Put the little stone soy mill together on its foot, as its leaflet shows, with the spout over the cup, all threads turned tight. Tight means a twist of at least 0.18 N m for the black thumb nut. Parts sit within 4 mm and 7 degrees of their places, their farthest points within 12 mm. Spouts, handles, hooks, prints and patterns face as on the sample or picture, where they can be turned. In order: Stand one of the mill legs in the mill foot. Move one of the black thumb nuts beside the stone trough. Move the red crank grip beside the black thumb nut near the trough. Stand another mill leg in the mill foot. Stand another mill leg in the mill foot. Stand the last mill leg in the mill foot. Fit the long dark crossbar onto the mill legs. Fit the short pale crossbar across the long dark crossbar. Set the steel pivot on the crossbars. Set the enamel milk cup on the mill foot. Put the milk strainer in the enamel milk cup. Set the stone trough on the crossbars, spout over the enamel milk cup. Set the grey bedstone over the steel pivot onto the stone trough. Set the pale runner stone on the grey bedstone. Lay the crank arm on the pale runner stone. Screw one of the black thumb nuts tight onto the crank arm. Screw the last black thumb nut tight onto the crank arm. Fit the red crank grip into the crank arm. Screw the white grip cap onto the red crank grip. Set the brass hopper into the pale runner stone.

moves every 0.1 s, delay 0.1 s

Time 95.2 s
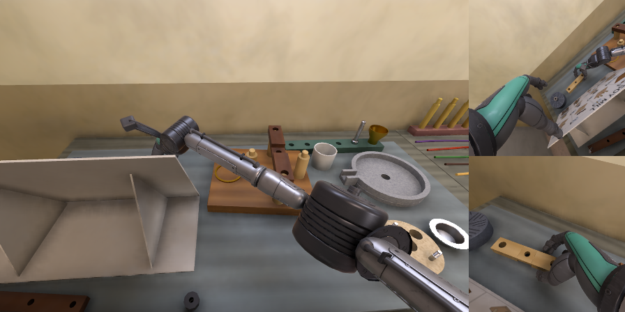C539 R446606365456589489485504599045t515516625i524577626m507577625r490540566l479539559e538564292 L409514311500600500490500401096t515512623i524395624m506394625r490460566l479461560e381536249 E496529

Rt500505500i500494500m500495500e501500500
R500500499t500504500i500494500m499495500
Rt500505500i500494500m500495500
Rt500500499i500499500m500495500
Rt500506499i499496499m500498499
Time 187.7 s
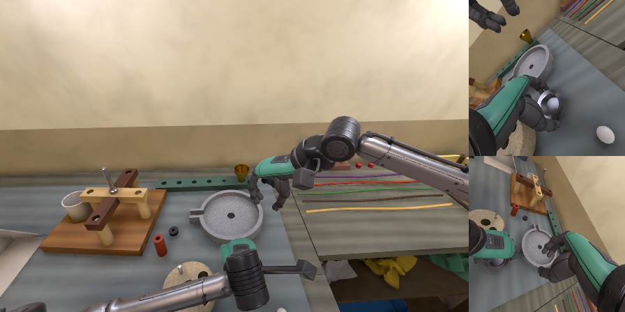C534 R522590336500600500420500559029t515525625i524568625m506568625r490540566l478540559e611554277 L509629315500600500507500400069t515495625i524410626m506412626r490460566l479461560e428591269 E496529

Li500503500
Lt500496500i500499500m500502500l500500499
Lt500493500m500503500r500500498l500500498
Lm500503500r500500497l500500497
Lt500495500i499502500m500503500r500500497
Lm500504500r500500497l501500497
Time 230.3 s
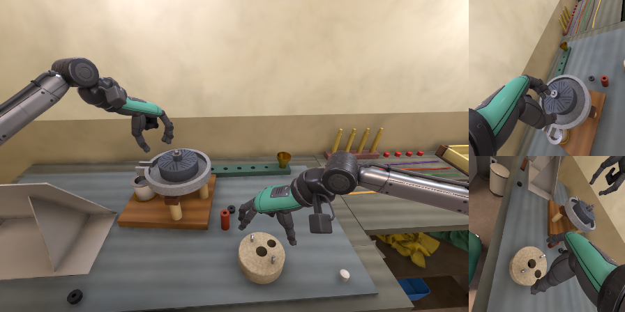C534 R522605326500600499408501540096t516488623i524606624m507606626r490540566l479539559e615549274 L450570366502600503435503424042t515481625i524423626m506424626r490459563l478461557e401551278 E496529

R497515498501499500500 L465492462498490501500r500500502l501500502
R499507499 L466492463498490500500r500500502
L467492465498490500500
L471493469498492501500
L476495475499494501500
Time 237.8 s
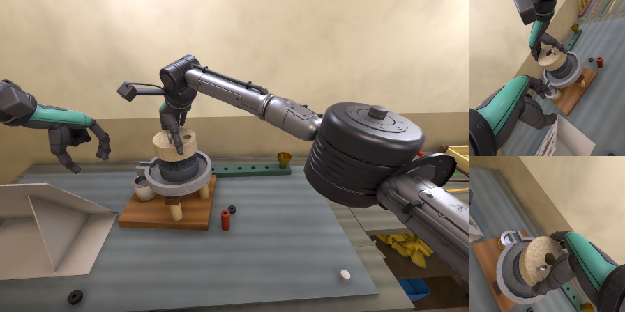C534 R461574377499600498453501588096t514487622i522613620m504612623r487608621l472605602e536533300 L426566341500600500456500410042t515481625i524425626m506424626r490460566l479461560e380547249 E496529

hold
Ri498471506m501480502r502487503l500501499
hold
hold
hold
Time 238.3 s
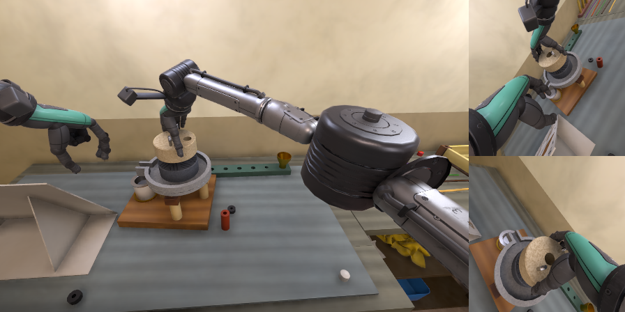C534 R461576378499600499454501589096t515487622i522612620m504612623r487608621l472604602e536534300 L426565341500600500456500410042t515481625i524425626m506424626r490460566l479461560e380547249 E496529

hold
hold
R500495498
R500494498
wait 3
R501498498500501500500
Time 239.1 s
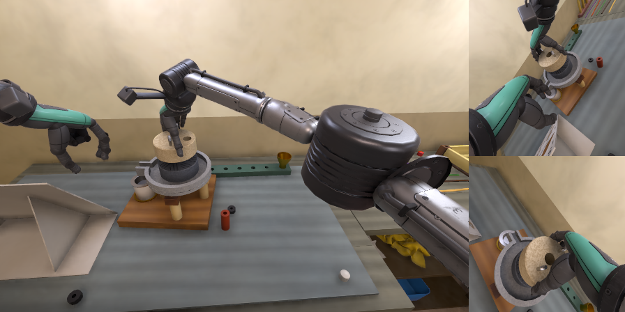C534 R461575378499600499454501589096t515486622i522612620m504612623r487608622l471605601e536534300 L426565341500600500456500410042t515481625i524425626m506424626r490460566l479461560e380547249 E496529

R501500497
R501501497500501500500t497531502i497472506m501479502r502487503
R500499498
R500497499
R501496499
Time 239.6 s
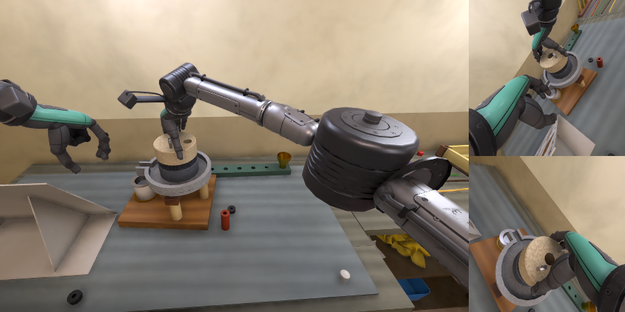C534 R461577378499600499455501589096t515486622i521612620m504612624r487607622l471605601e536534300 L426565341500600500456500410042t515481625i524425626m506424626r490460566l479461560e380547249 E496529

R500496499
hold
R499497498
R501498498
R501498498
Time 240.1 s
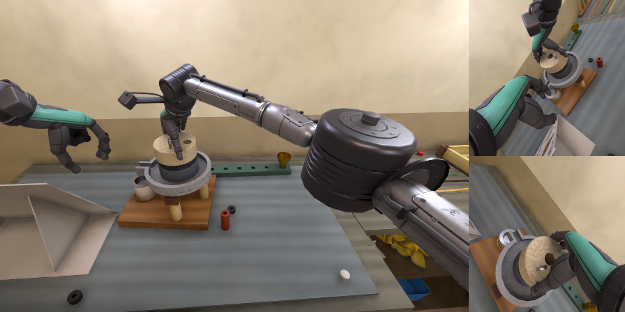C534 R461578378499600499455501589096t516486622i521612620m504612624r487607622l471605601e536535300 L426565341500600500456500410042t515481625i524425626m506424626r490460566l479461560e380547249 E496529

R501497499
hold
hold
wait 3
R501496499500499500500
R500497499
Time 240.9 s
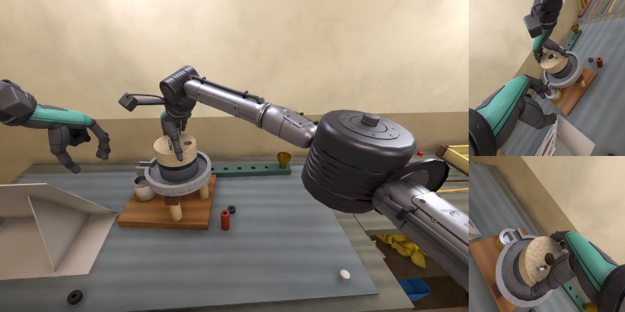C534 R461579378499600499455501589096t516486622i521612620m504612624r487607622l471605601e536535300 L426565341500600500456500410042t515481625i524425626m506424626r490460566l479461560e380547249 E496529

R500499499
R500499499
R501500500501500499500
R500499499
R500500498
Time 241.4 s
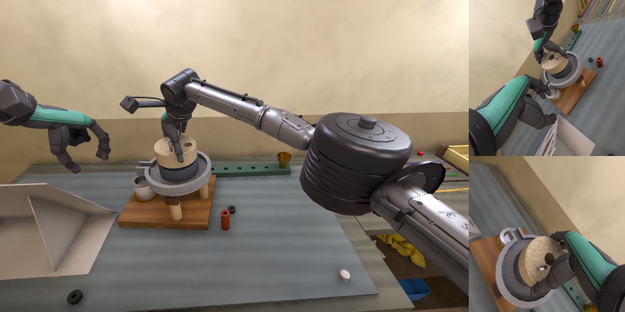C534 R461580378500600498454501589096t516486622i521612620m504612624r487607622l471605601e535536300 L426565341500600500456500410042t515481625i524425626m506424626r490460566l479461560e380547249 E496529

R500500498t495532502m501480502r503487503
R501500499
R501498499
R501497499
hold
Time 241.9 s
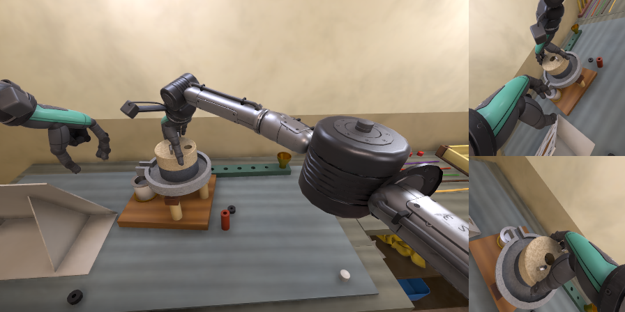C534 R461582378500600499454501589096t516486622i521612620m504612624r487607622l471605601e535537300 L426565341500600500456500410042t515481625i524425626m506424626r490460566l479461560e380547249 E496529

hold
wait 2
R501500499t497516503i499486505m501490502r502494502 L502500492500499500500
R501499499t501500500i500500501m500500501r500500501 L503501483500498500500
Rt500499500i500501500m500501500r500501499l500501499 L504503470500497500500
Rt500499500i499500500m500501499r500501499l500502499 L503506460500497500500
